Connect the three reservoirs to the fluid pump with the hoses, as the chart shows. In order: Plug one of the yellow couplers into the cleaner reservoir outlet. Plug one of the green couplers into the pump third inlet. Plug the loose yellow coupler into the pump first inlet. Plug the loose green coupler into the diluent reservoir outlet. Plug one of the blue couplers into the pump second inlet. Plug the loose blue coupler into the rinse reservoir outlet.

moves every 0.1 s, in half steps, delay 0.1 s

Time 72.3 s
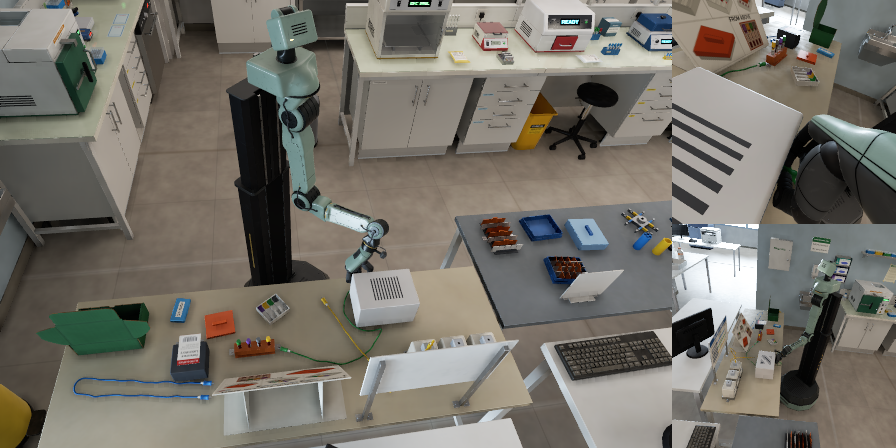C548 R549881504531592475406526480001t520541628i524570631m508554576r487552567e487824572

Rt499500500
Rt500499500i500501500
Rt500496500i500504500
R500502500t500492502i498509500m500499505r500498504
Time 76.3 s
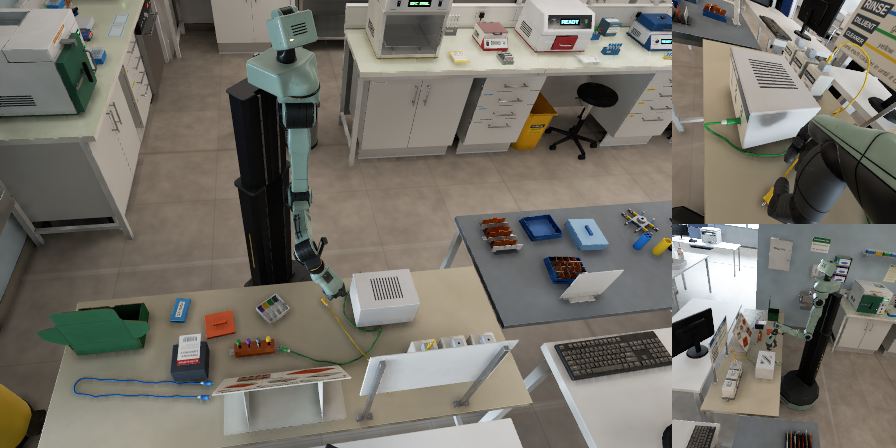C548 R516868486497597523581516443014t522533629i523580631m508552589r487548580e480824572

R498514486503458490500
R498516486505458489500
R498516486508458489500
R499516484507458490500
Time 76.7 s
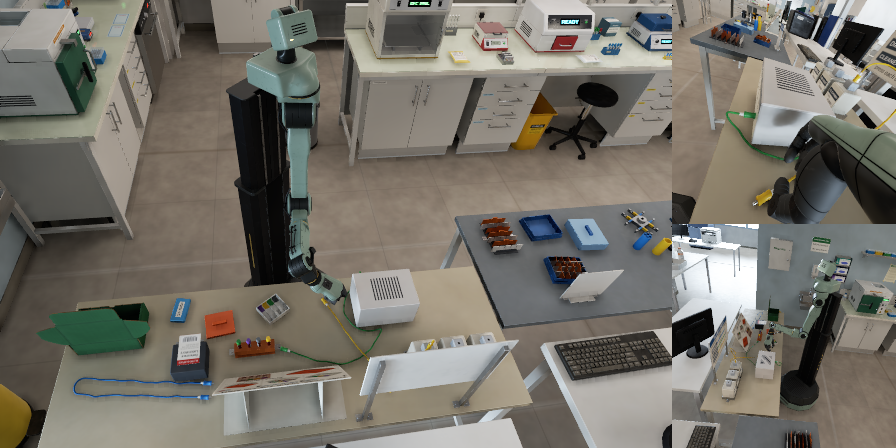C548 R515871483497597525596510473014t522533629i523580631m508552589r487548580e481823560

R499518484509460491500
R499520487509462491500
R501520488507464493500
R500520490509468494500
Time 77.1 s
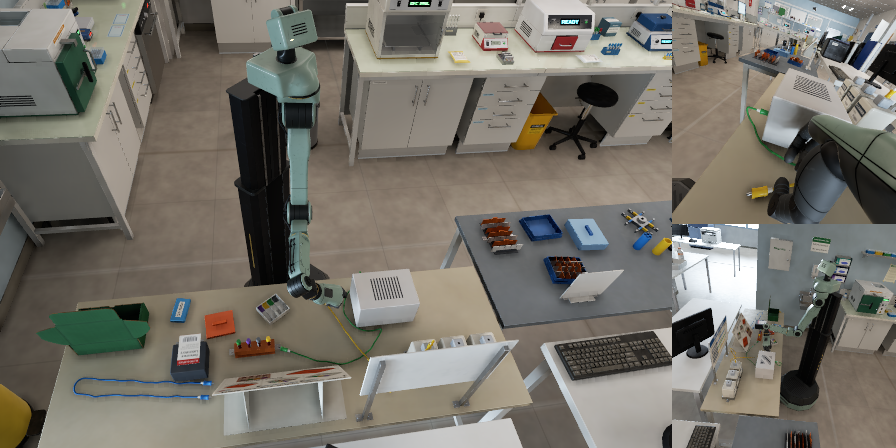C548 R515876481496595530600503505014t522533629i523580631m508552589r487548580e482819545

R501522491508474496500
R502526494504482498500
R500528497
R500522500
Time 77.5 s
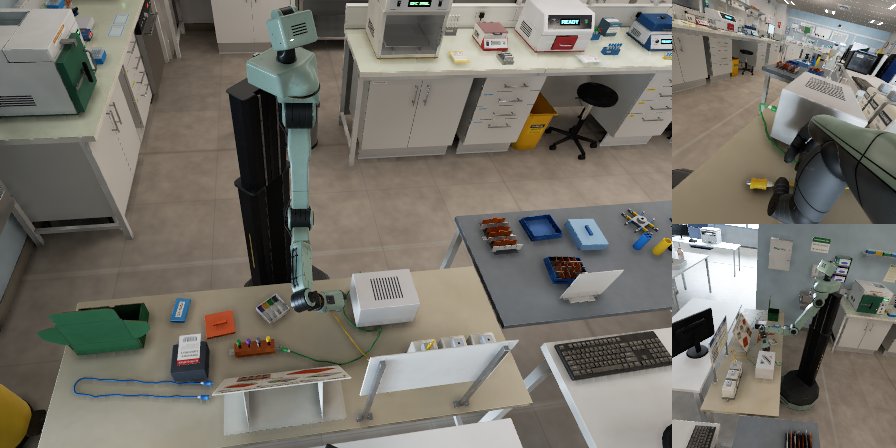C548 R515881479493594534597500522014t522533629i523580631m508552589r487548580e483814533

hold
R500500500
hold
hold
hold
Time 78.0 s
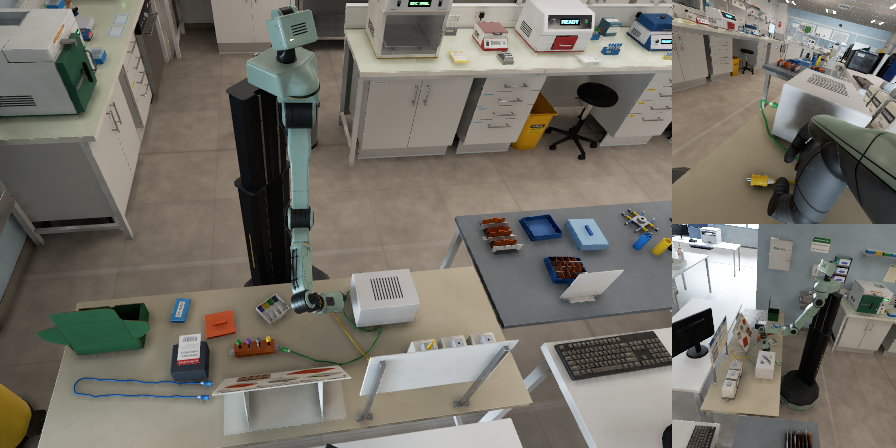C548 R515883479493594533598500522014t522533629i523580631m508552589r487548580e483814532

R492508514
R485516528
R481526533500502500500
R482532532
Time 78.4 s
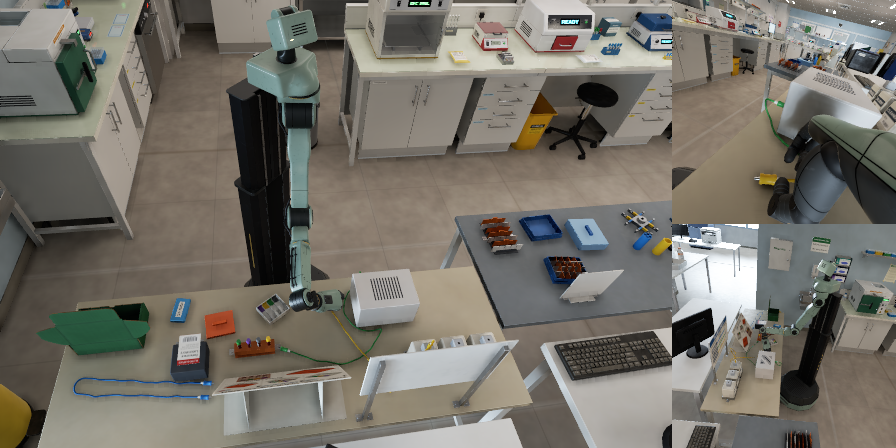C548 R513885483493594533598500522014t522533629i523580631m508552589r487548580e483815536

R489534519
R496532505t500501500i500498500
R500526500t500504500i500495500
R500520500
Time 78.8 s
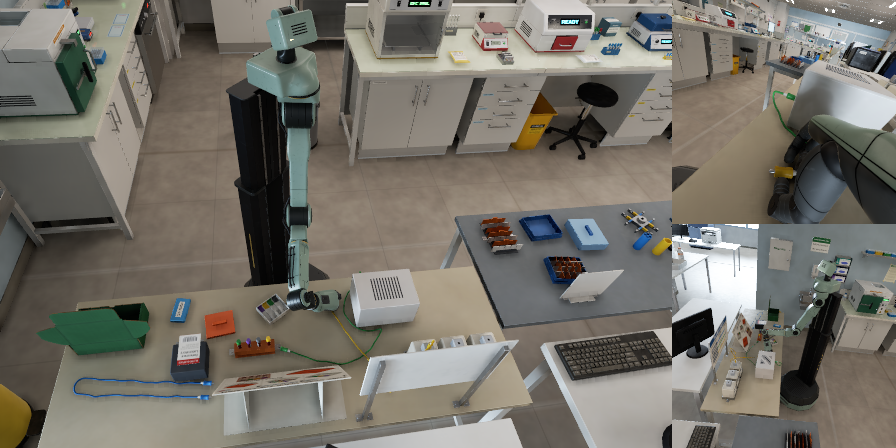C548 R511893486493594534598500521014t522533629i523579631m508552589r487548580e482817538

Rt500504500i501495500
Ri501495500
Ri501495500
Rt499502500i500495500
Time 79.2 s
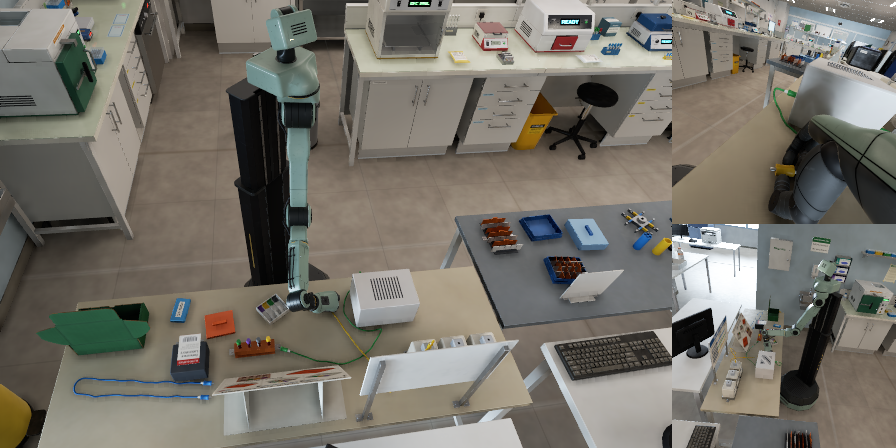C548 R511894486493594533598500521007t523537628i524573631m508552589r487548580e482816538

Rt500503500i499500500
Rt499500500i500499499
R502506501t500502499i501497498m500500498r500501498
Rt500504499i501495498m500500496r500500496
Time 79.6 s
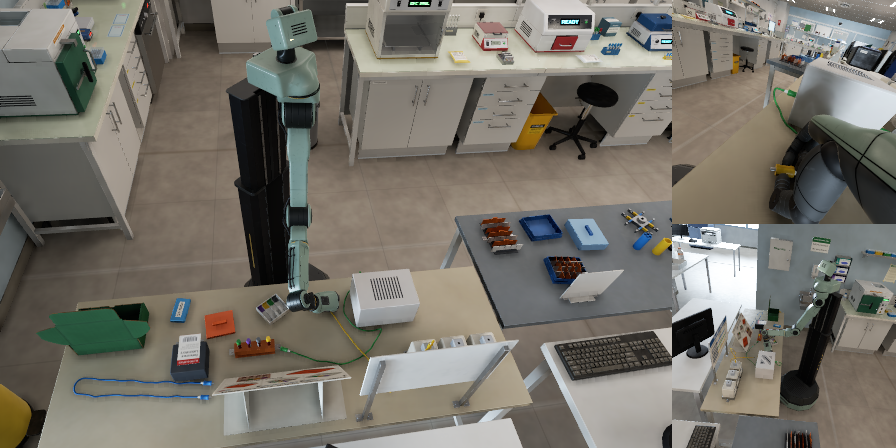C548 R511894486493594533598500521005t523538628i524571630m508552589r487548580e482816538

R502504501t500504499
Rt500505499i501495498m500500496r500500497
Rm500500496r500500497
R502492501t500510497i501491496m500500496r500500497
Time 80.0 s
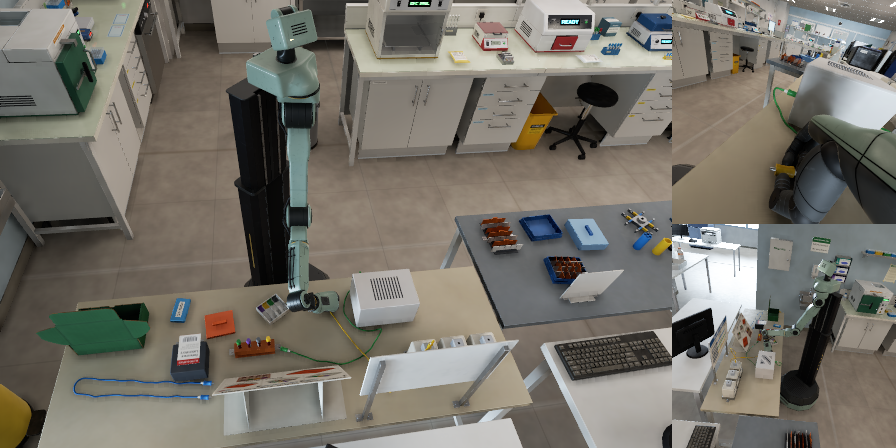C548 R511894486493594533598500521004t523538627i525569630m508553584r487549575e482816538

R502470501t501516494i503486493m500500496r500500497
R507442493500508500500t501516493m500500496r500501497
R514420481499522502500t501514494i501487494r500501497
R522412469498536503500t501516493i497486493m500500497r500501497
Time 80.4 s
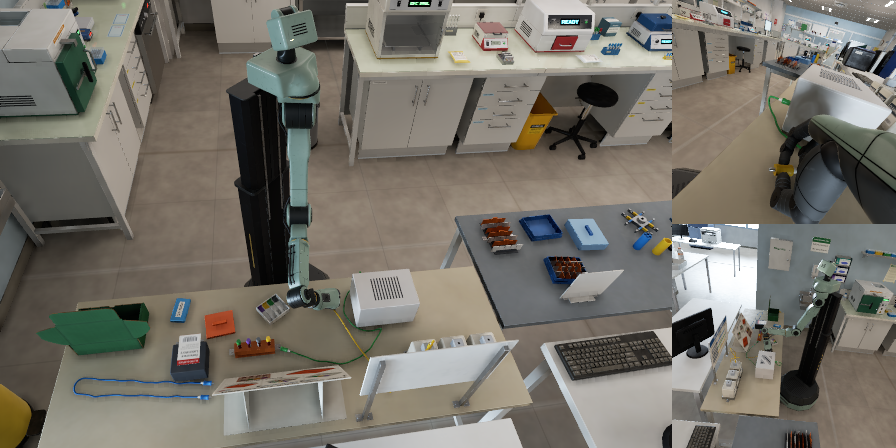C548 R512885485494594533599500516001t522540628i531568630m508553579r487549571e482817540

R530410458498546503500t503517491i498485491m500501497r500501497
R536412454498552503500t503518490i503483490r500501498
R540416452498556503500r500502499
R548420451499556504500
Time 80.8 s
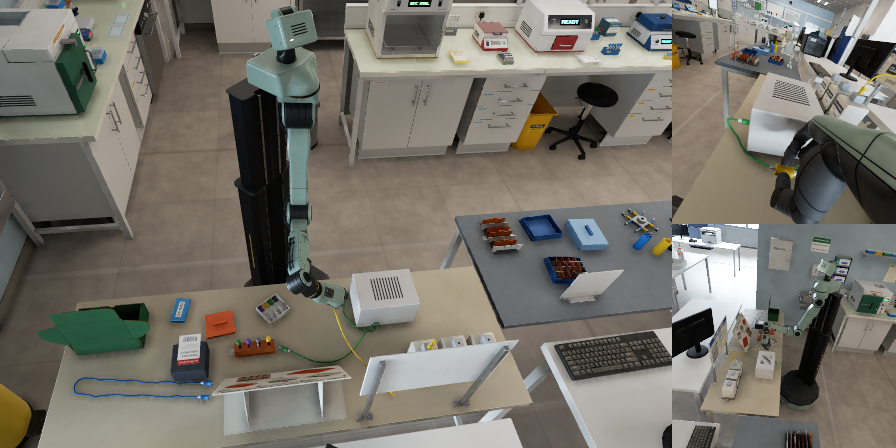C548 R519866475503595531598504481002t523540628i526568630m508554576r487550568e481819544

R558426451501554506500i502484491r500501499
R572436448504552505500
R589444446506552505500
R607456444511552505500
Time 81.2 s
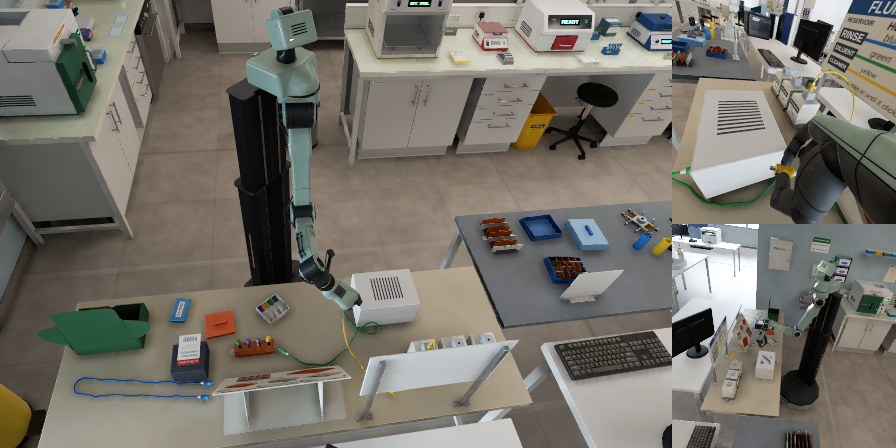C548 R533850464511595530582509443002t523540628i526568630m508554576r487552567e485818542

R627470444515552503500
R640484450516548502500
R647498460513546502500
R652514474509546501500
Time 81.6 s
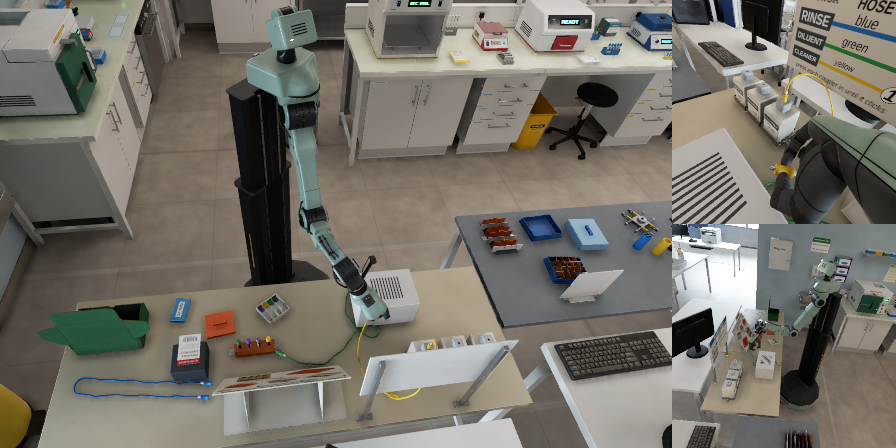C548 R562844452521591536554520419002t523540628i526568630m508554576r487552567e496812532

R652528491503544500500
R649542506496542502500
R645552518492540504500
R633556532489536505500
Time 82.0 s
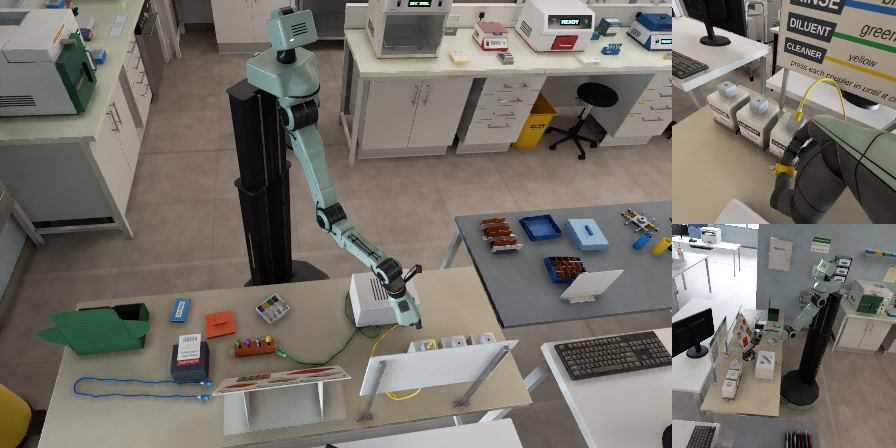C548 R596852450530590531525524406002t523540628i526568630m508554576r487552567e513805528

R614556543488534506500
R599552551488536506500
R580546563486536505500
R562542574486536505500t503519490
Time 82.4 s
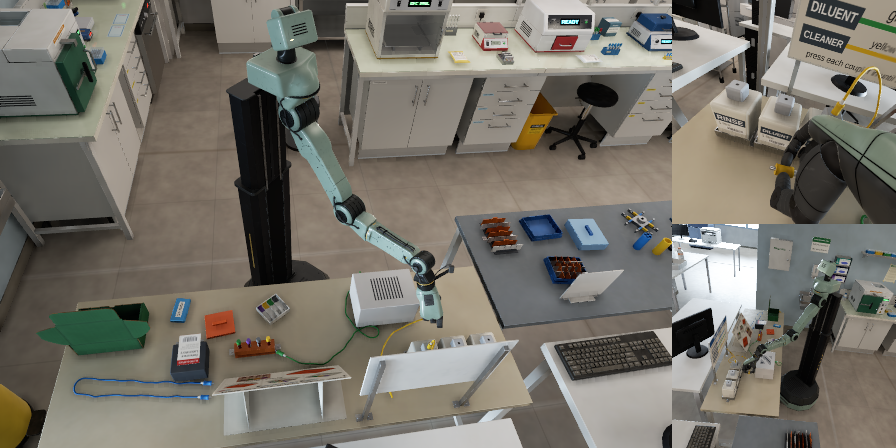C548 R620863459532593516498518402002t523540628i526568630m508554576r487552567e530799533

R543540588489536505500
R527534599489538505500
R512532613489542505500
R501528624490546503500
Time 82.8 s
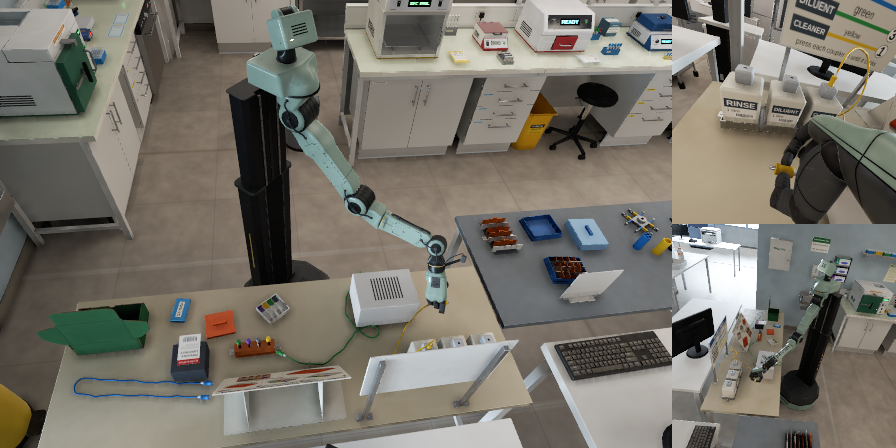C548 R629871478531595499469509405002t523540628i526568630m508554576r487552567e541797544

R485524630494550501500
R472520628502552497500
R459514616508552489500
R448508603512550484500
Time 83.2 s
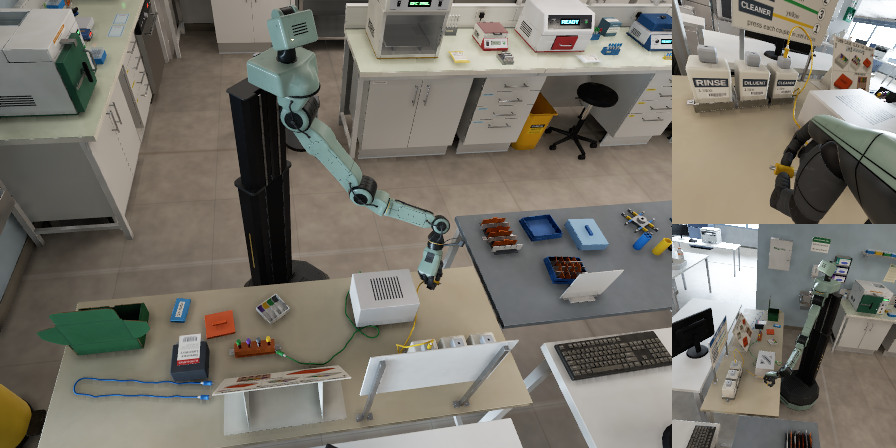C548 R626876506531594485436509424002t523540628i526568630m508554576r487552567e544799559

R437504590516548482500
R431504578517546480500
R420506566516544482500
R406508555515546486500
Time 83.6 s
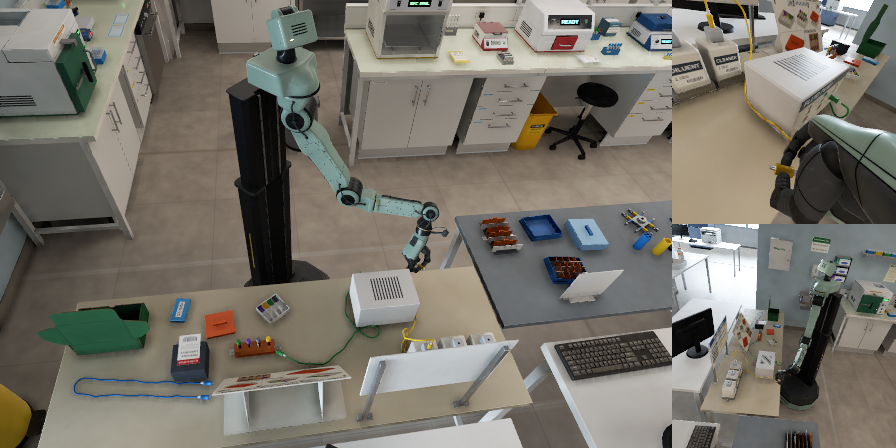C548 R612876524539590480416526453002t523540628i526568630m508554576r487552567e532809568

R397510537515544489500
R396510518516538494500
R406514501517530497500
R425518488514524498500
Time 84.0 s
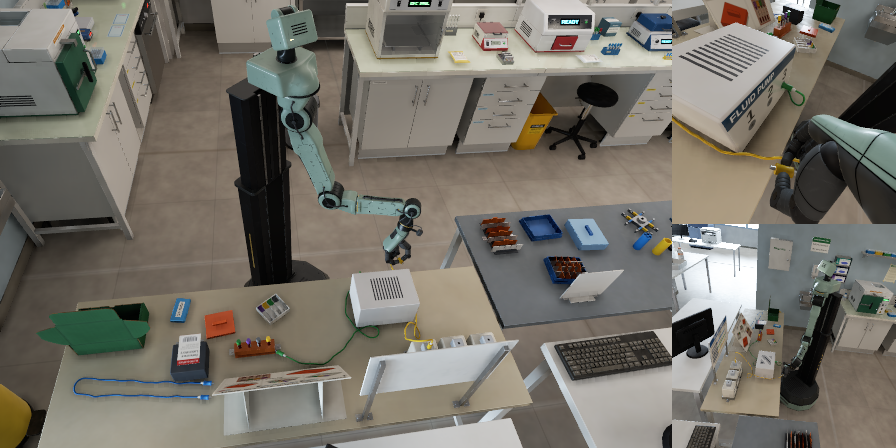C548 R590878531540589477408537483002t523540628i526568630m508554576r487552567e513818571

R452518480509516501500
R483516476t503514492i501488494m500501499
R500512480502502501500t503510495i500492497r500501499
Rt503509496i500493498
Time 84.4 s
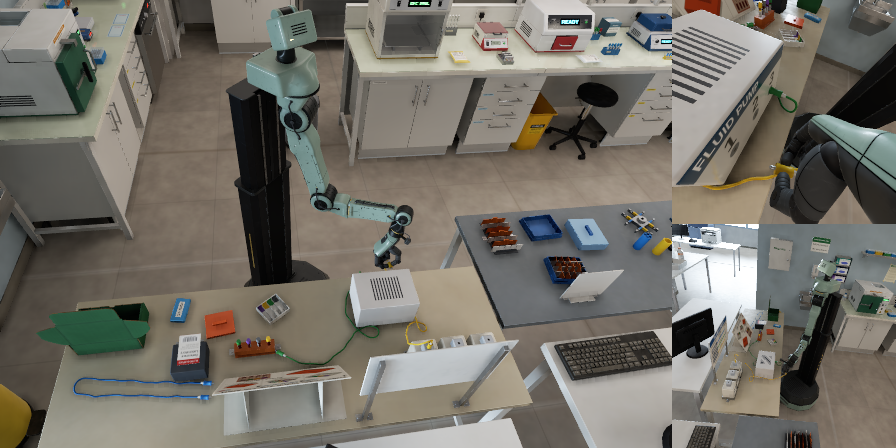C548 R582882527538590478408538494002t524540628i526568630m508554575r487552567e506820569

Ri500493497
Rt500508496r500499501
hold
hold
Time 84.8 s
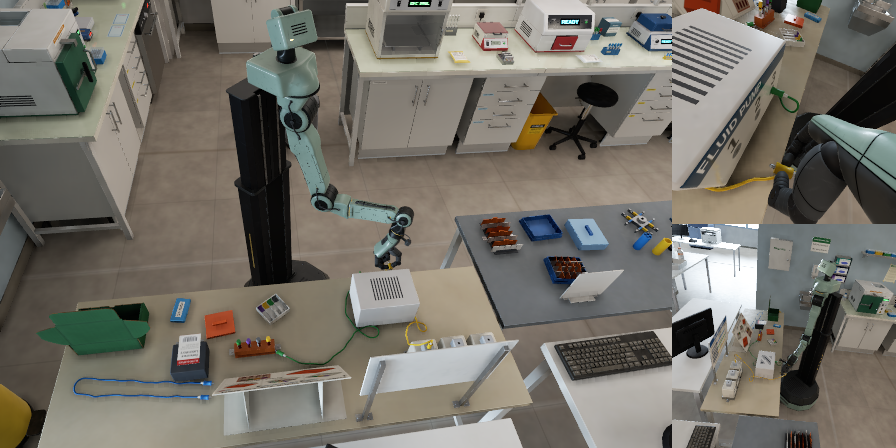C548 R582882527538590478408538495003t525540628i524569632m508555575r487552567e507820569

hold
hold
hold
R501498486
R504498471503502500500
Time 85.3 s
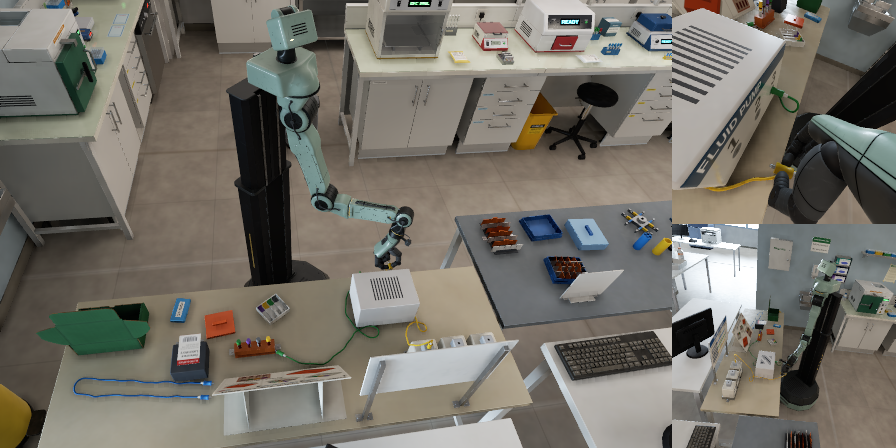C548 R582882527538590478408538495003t525540628i524569632m508555575r487552567e507820569

R504498464504502501500
R503498465
R505496469502502501500
R503498475
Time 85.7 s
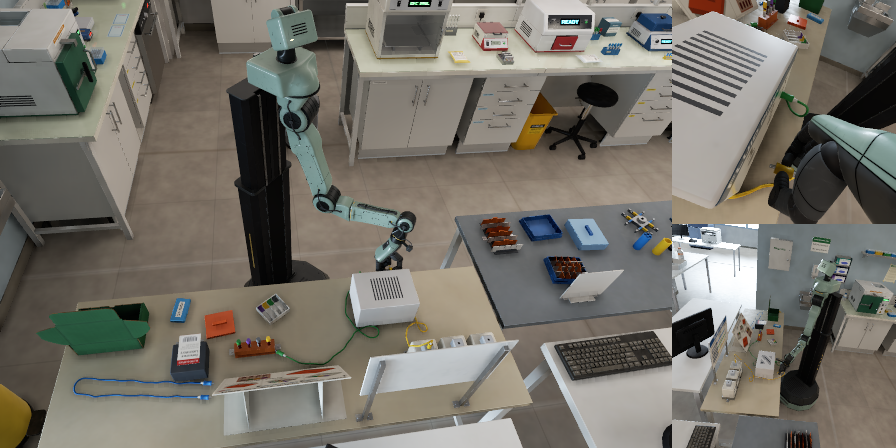C548 R583882520538590480407538496003t525540628i524569632m508555575r487552567e509819566

R504498478
R503500482
R502500487500502500500
R501500488t499508497i502492495m500500501
